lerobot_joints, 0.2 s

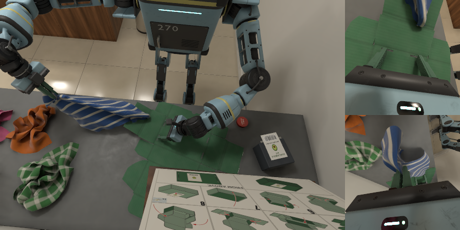R joints 126 72 -103 83 -65 85 -62, 494 -457 230, 10 36 -93, -95 30 2, 4. L joints 84 19 -84 71 108 -58 -67, 507 -22 18, -17 -66 -73, -97 25 0, 80. Torso joints 467. Base. Camera 858 29 896, -44 -2 -90, -10 99 3
{"right_j1.pos": 125.6, "right_j2.pos": 72.1, "right_j3.pos": -102.7, "right_j4.pos": 83.0, "right_j5.pos": -65.4, "right_j6.pos": 84.6, "right_j7.pos": -62.3, "right_grip.pos": 4, "left_j1.pos": 83.9, "left_j2.pos": 19.5, "left_j3.pos": -84.0, "left_j4.pos": 71.1, "left_j5.pos": 108.0, "left_j6.pos": -57.8, "left_j7.pos": -67.1, "left_grip.pos": 73, "t1.pos": 466.9, "forward.pos": 0.0, "left.pos": 0.0, "turn_left.pos": 0.0}

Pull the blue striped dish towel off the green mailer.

{"right_j1.pos": 125.8, "right_j2.pos": 72.0, "right_j3.pos": -102.7, "right_j4.pos": 82.6, "right_j5.pos": -65.8, "right_j6.pos": 84.9, "right_j7.pos": -62.4, "right_grip.pos": 0, "left_j1.pos": 83.7, "left_j2.pos": 19.0, "left_j3.pos": -84.6, "left_j4.pos": 70.5, "left_j5.pos": 107.5, "left_j6.pos": -57.9, "left_j7.pos": -67.2, "left_grip.pos": 73, "t1.pos": 466.5, "forward.pos": 0.0, "left.pos": -0.1, "turn_left.pos": 0.0}
